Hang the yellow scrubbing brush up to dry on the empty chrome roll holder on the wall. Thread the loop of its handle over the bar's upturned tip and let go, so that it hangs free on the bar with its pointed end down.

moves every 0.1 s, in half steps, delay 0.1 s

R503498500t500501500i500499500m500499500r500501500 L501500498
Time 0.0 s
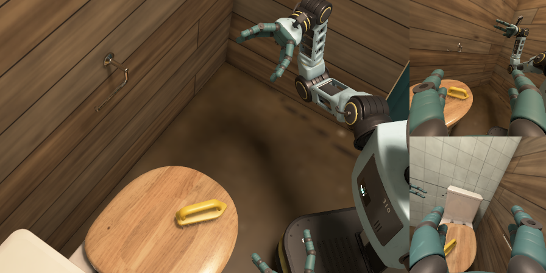C558 R548748468430507429432464564112t519434631i519566631m481566631r481434631e603818501 L561789356464507593590478537112t519566631i519434631m481434631r481566631e633840303

R499506494505496504500t500512500i500488500m500488500r500512500
R497520488512490507500
R492540477525482513500t500511500i500489500m500489500r500511500
R488558469536474522500t500510499i500490499m500490499r500510499 L503498500
R484572461545468526500t500511500i500490500m500490500r500510500
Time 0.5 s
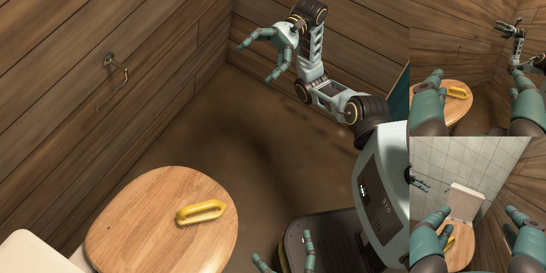C558 R547754465435511424430452553088t519448631i519552632m481552632r481448632e603821499 L561789356464507593590478537112t519566631i519434631m481434631r481566631e633840303

R482580457550464530500t500511500i500489500m500489500r500511500
R482584454553462529500t500512500i500489500m500489500r500511500
R481586451555462530500t500512500i500489500m500489500r500511500
R481586451555462530500t500505500i500489500m500489500r500511500
R481586451555460530500t500505500i500496500m500496500r500504500
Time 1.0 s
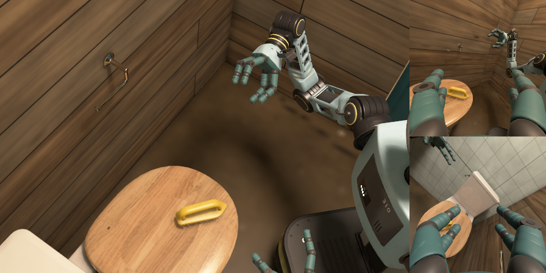C558 R543770456451527417434426514058t519465631i519539631m481539631r481461631e602824496 L561788356464507593590478537112t519566631i519434631m481434631r481566631e633840303

R483586453555460530500i500495500m500495500r500505500
R483586453555460530500t500504499i500496499m500496499r500504499
R481586451555462533500t500509499i500488498m500488498r500512498
R481586451555462533500t500503499i500496499m500496499r500504499
R482586450555462533500t500498500i500501500m500501500r500499500
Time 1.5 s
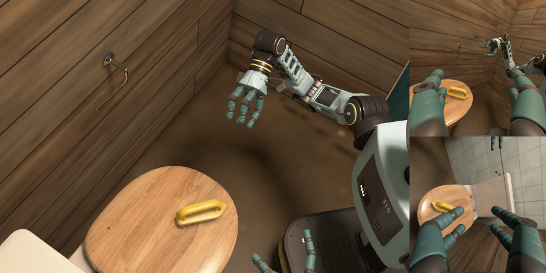C558 R539792444468553422460417460039t519473630i519528630m481528630r481472630e602824496 L561788356464507593590478537112t519566631i519434631m481434631r481566631e633840303

R482584450555462530500
R482584450555462530500t500497501
R482584450553462532500
R484586451555462533500
R484586451555462533500
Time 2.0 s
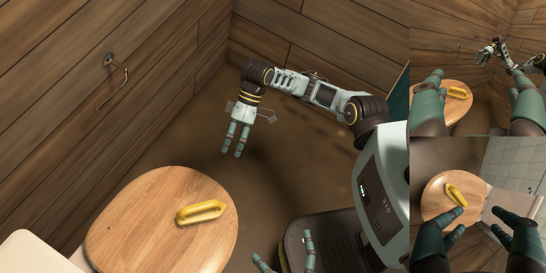C558 R535812433473575439495436423047t519468631i519532631m481532631r481468631e599819499 L561788356464507593590478537112t519566631i519434631m481434631r481566631e633840303

R483582453553462532500
R485576454549464528500
R487564463541470525500
R491548471530478520500
R494528481519488514500
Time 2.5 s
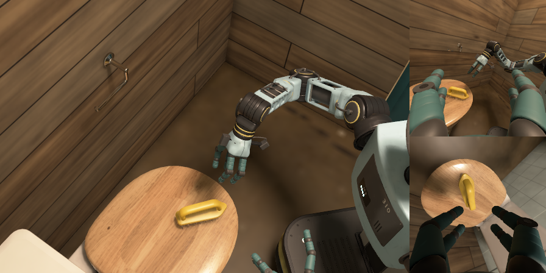C558 R532827425470586459525466409047t519468631i519532631m481532631r481468631e594816498 L561788356464507593590478537112t519566631i519434631m481434631r481566631e633840303

R498512489510494507500
hold
hold
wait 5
R503500500 L500502500
R503510500e500514497 L500510500e500510500
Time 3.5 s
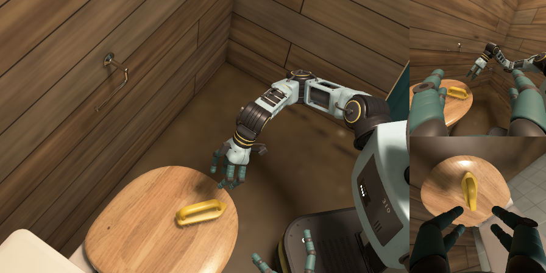C558 R531830424468587463530473409047t519468631i519532631m481532631r481468631e592816497 L561788356464507593590478537112t519566631i519434631m481434631r481566631e633840303

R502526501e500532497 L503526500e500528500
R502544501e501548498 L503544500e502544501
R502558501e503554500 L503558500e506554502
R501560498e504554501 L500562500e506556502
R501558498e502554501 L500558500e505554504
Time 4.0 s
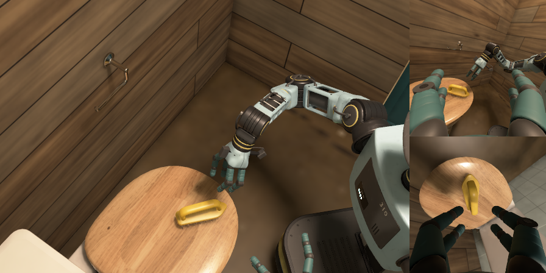C558 R531838424468587463530473409047t519468631i519532631m481532631r481468631e593825497 L561797356464507593590478537112t519566631i519434631m481434631r481566631e634849303

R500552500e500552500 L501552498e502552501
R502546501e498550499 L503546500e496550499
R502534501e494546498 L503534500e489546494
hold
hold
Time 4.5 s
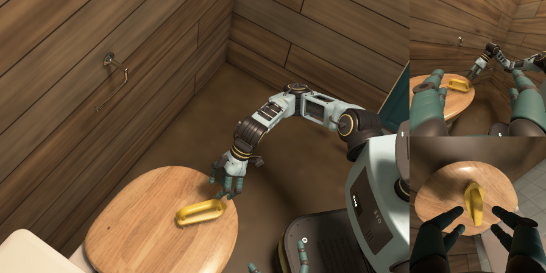C558 R531848424468587463530473409047t519468631i519532631m481532631r481468631e592835497 L561807356464507593590478537112t519566631i519434631m481434631r481566631e633859303

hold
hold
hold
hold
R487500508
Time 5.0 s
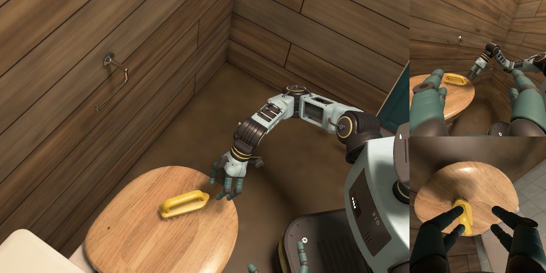C558 R531849424468587463530473409047t519468631i519532631m481532631r481468631e592835497 L561807356464507593590478537112t519566631i519434631m481434631r481566631e633859303

R471502519500498500500
R450506530500494500500
R437512535500492500500
R436532522500492500500
R445550504
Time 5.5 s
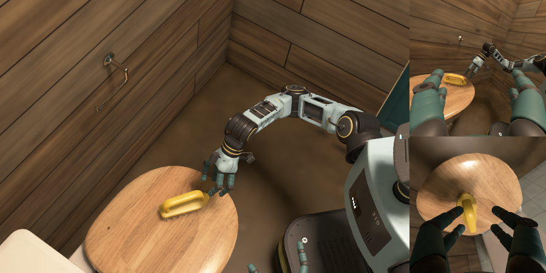C558 R524850428469587462532472410047t519468631i519532631m481532631r481468631e591834496 L561807356464507593590478537112t519566631i519434631m481434631r481566631e633859303

R460560487
R473558480
R483548480500500503500
R487538483
R494522488
